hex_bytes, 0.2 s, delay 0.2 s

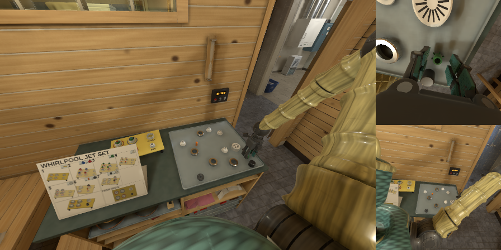R 416 705 532, -1 100 -1, 96 1 28, 48. Base. Head -22 40. Camera 752, 0 64 77, 100 0 0

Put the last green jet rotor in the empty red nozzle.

8028048067FC80C7FF925800800800800800
